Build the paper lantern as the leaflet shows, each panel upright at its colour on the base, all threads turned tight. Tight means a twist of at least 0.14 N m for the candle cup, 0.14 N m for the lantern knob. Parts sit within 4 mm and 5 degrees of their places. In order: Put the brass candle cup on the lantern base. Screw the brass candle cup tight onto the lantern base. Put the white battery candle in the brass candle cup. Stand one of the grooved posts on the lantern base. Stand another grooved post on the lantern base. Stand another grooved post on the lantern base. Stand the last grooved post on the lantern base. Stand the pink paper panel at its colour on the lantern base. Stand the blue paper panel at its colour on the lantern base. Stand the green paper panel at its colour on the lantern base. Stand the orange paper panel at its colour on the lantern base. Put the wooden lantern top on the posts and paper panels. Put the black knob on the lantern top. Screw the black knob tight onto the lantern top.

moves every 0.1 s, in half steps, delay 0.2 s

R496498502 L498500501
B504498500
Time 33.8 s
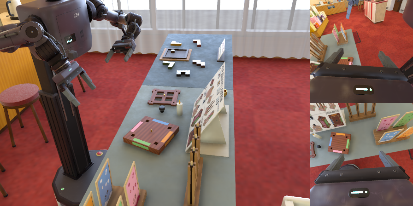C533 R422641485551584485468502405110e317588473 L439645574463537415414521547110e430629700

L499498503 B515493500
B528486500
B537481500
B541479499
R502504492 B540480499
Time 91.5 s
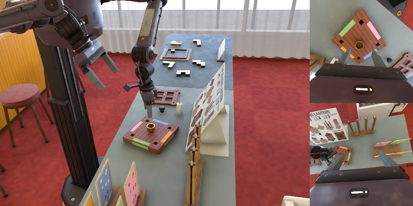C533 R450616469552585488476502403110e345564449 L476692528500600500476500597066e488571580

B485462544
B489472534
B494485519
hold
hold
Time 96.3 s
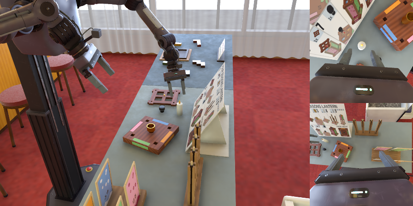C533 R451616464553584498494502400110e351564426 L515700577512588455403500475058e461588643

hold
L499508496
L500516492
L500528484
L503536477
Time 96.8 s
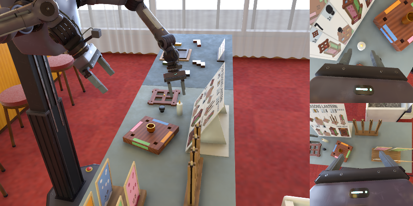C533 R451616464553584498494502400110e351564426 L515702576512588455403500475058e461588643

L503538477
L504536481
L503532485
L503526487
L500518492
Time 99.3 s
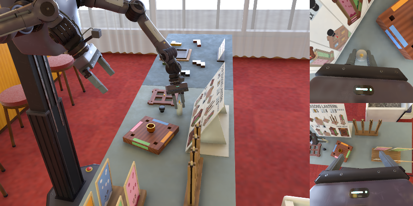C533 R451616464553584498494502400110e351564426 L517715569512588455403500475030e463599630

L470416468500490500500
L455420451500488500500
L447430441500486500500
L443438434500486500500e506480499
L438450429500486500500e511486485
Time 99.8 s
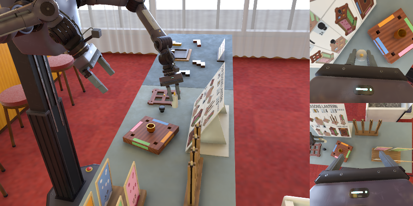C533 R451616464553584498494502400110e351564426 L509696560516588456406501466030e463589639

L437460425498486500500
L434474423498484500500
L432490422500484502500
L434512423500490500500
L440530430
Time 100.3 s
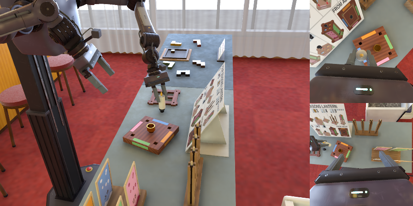C533 R451616464553585498494502400110e351564426 L492685540522588458412500453030e465587636

L454542447
L467546465
L482534484
L491520496
hold
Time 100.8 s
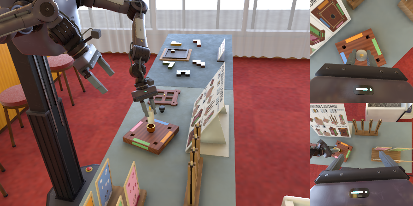C533 R450616464553584499494502400110e351563426 L480695524523588459413500450030e466596621

hold
hold
hold
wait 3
L501502504
L501506504500500502500
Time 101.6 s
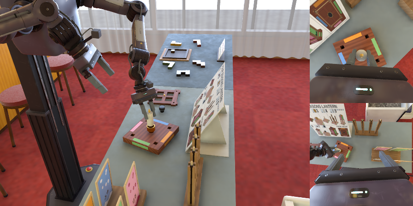C533 R450616464553584499494502400110e351564426 L480697524524588459413500450030e466598620

L499510502
L499512502
L499512502
L499512502
L499512502
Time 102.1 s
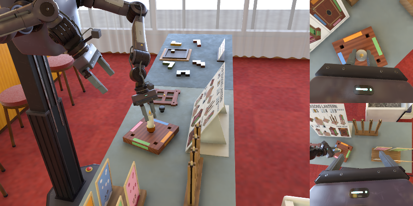C533 R451616464553584499494502400110e351564426 L480700524523589460413500450030e466599619

L499512502
L499512502
L499512502
hold
L499500502
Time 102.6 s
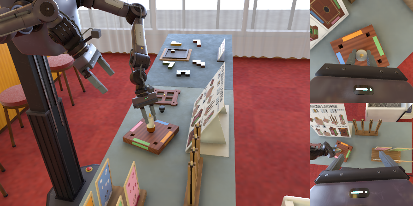C533 R450616464554584499494502400110e351564426 L480703524523589459413500450030e465601618

hold
hold
L499500502500500500527
hold
hold
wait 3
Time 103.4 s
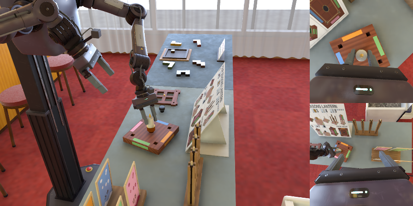C533 R450616464554584499494502400110e351564426 L480704524523589460413500450044e465601617

hold
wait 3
L500490502
L500478502
L499458502
L499442504e513466509
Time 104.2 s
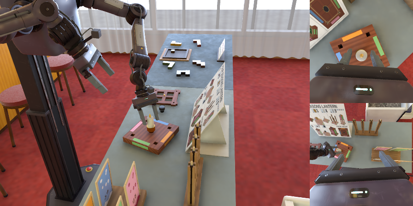C533 R450616464553584499494502400110e351564426 L480703524523589459413500450057e465601617

L499432506500496498500e512464514
L501430514500492500500
L507424529500482500500
L516418548500472498500
L520420565500468498500
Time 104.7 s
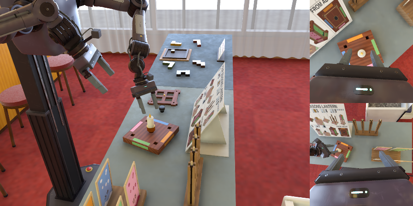C533 R450616464554584499494502400110e352564426 L481686526525588460416500446057e467593622

L521428577498466500500
L523436585498466500500
L524444591500466500500
L525452595500466498500
L525458597500466498500e469472561
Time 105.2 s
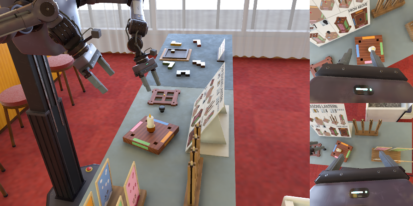C533 R451616464554584499494502400110e352564426 L486666545537588469436499423057e465584638

L526464601500466500500e466468556
L527470603500466500500
L525474603500466500500
L525474605501466498500
L527472603501464498500
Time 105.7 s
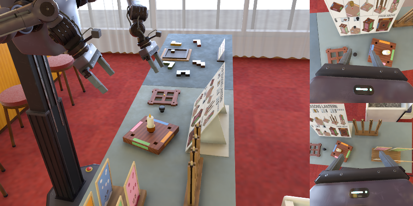C533 R451616464554584499494502400110e351564426 L494656572545587482464499407057e455577656

L524470599500464500500
L524468589500472500500
L520470575501480498500
L513476554501488498500
L506484532500494500500
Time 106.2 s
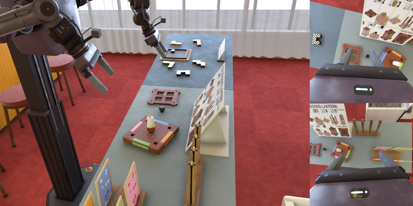C533 R451616464553584499494502400110e351564426 L501648598550587496493499400057e442573669

L501492514
hold
hold
hold
L498498500
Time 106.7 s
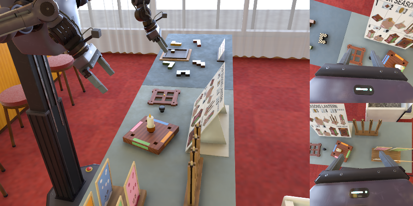C533 R450616464553584498494502400110e351564426 L503646605550587498497500400057e437572672

hold
R496500499
R500502498504502499500
R502504500506504499500e502508500
R504506501508506498500e502506500
R504508501510506498500
R509508504510506498500
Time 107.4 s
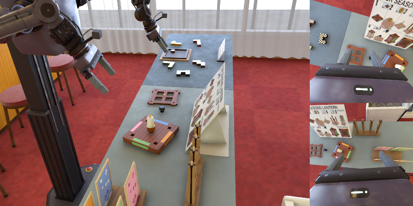C533 R451616464554584500492504400110e352565426 L503645605550587498497500400057e437572672

R512510505512506497500
R515514511514508499500e514526497 Le505500497
R518516514514508499500e519532495
R524518521514506499500e532534496
R525520527515504501500e534538496
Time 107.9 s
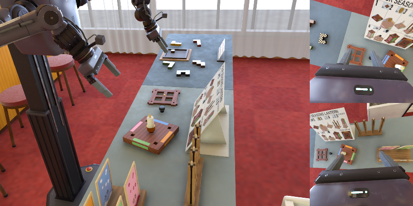C533 R455619466555583505486515402110e353571426 L503645604550587498497500400057e437572672

R528518530515502501500e543534500
R529522536513502501500e543530498
R530520538508500500500e549524500
R528520540507498502500e554518501
R529520542505498503500e561512504
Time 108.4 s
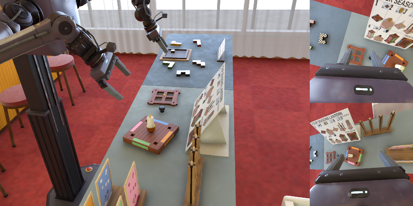C533 R463625473555582514482528406110e363579425 L503645604550587498497500400057e437572672

R528520540501498504500e563502503
R527520537497496503500e561492504
R524520531495496503500e559486506
R520520524493496504500e558478511
R518518516488498503500e553472508
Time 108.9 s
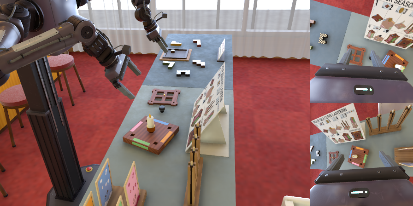C533 R472631484553583517484530406110e378580426 L503646605550587498497500400057e437572672

R518516506486498503500e549472509
R516516498486498503500e544472512
R515512492484500502500e542464512
R513510487484500500500e536466512
R512506483484500500500e532468513 Le505496497
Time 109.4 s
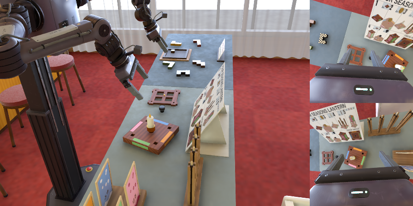C533 R478636487549587510485519403110e391573428 L503645605550587498497500400057e437572672

R510502481485502499500e528472512
R508500482487502499500e523474511
R506502480490502500500e519480510
R504498485492502500500e514482509
R502498489494500499500e510488506
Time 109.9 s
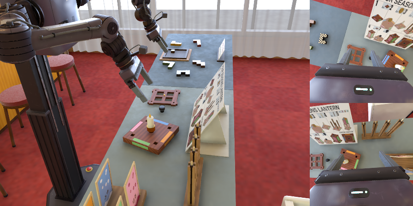C533 R482638483549587496484505401110e399564431 L503645605550587498497500400057e437571672

R501498494e505494503
hold
hold
hold
hold
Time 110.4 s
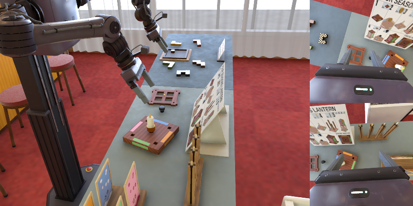C533 R483638480549587492484500401110e400561432 L503645605550587498497500400057e437571672

hold
R494498499
hold
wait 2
R506504499500500500460
R518510498500500500460
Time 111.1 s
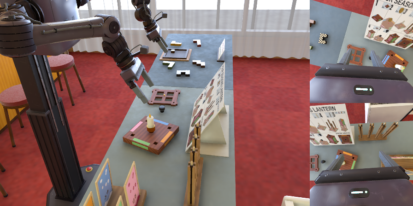C533 R483638480549587492484500401110e400561432 L503645605550587498497500400057e437571672

R534520496500502502460
R550528492
R566536490501504504460
R575542488501504506460
R577548488501504506467
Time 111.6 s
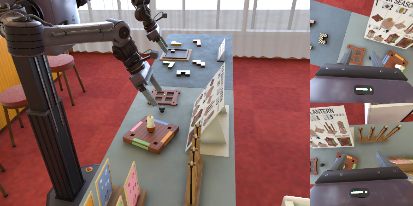C533 R492643479548588492483500402086e405563435 L503645605550587498497500400057e437571672

R577552486501504506500e566522550
R572552485501504504500e560520553
R569552486501504504500e556532561
R555552489e546534553
R541548492
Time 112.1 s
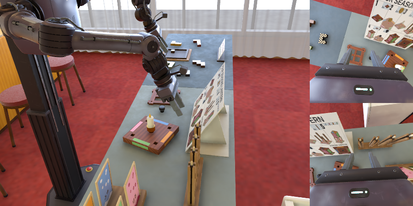C533 R514658475542590491479500402046e421568447 L503646605550587498497500400057e437571672

R525536492
R511524495
R503510495
hold
hold
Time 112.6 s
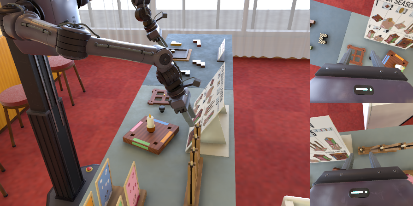C533 R523668474541591491478500402046e429575456 L503646605550587498497500400057e436571672

hold
hold
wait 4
R501506496
R505516495
R509528496500498500500
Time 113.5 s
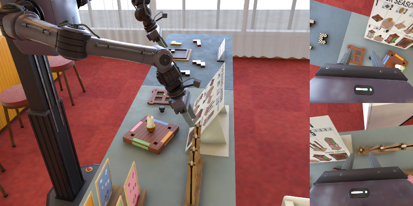C533 R523668474541591491478500402046e429576457 L503646605550587498497500400057e436571672

R515536494
R516538496
R516534496
R511530495
R507524496500500498500
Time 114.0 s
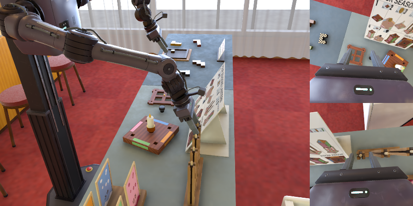C533 R528677472541591491479500402046e432581462 L503646605550587498497500400057e436571672

R503516497
R499510496
R497504497
R498500499
hold
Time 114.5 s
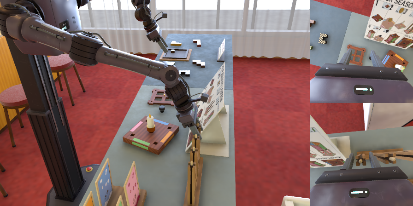C533 R530683472541591491479500402046e434586468 L503646605550587498497500400057e436571672

R496496499500500500460
R496496499500500500460
R496498499500500500460
hold
hold
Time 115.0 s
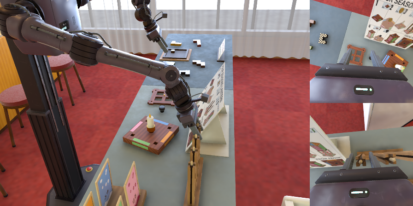C533 R530683472541591491479500402046e434586469 L503646605550587498497500400057e436571672

R496496499500500500464
hold
hold
R496498499
hold
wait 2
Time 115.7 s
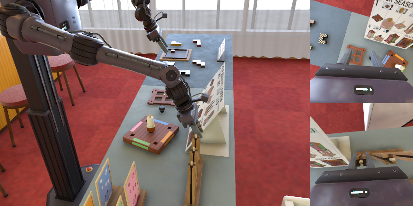C533 R530683472541591491479500402024e434586469 L503646605550587498497500400057e436571672

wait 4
R493496498
hold
hold
hold
R496490499
R494478499
R494460499
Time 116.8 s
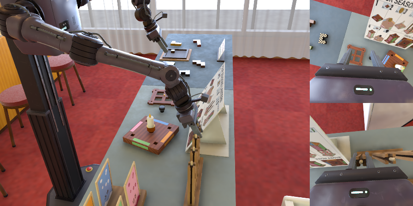C533 R530683472541591491479500402024e434586468 L503646605550587498497500400057e436571672

R492448502500498500500
R484436518502490500500
R472432536502480500500
R461432553500470500500
R455438569500466500500
